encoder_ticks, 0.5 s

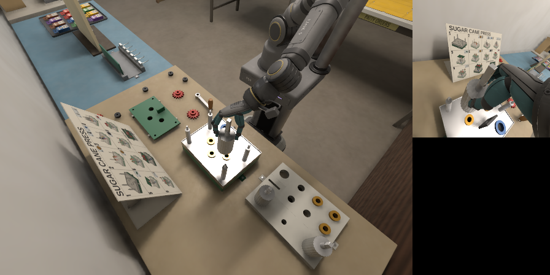R joints -70 31 -52 103 -21 35 111, 542 140 252, 34 20 -92, 50 -87 -1, 44, tips 11 10 105, 16 66 105, 2 66 106. Torso joints 576. Base. Camera 805 326 718, -38 -40 -83, -72 70 -1
1246,2398,1453,3224,1809,2446,3306,44,11,10,105,16,66,105,2,66,106,576,0,0,2048

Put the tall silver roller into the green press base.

1302,2537,1456,3236,1870,2425,3428,29,18,50,92,17,40,98,4,50,101,576,0,0,2048
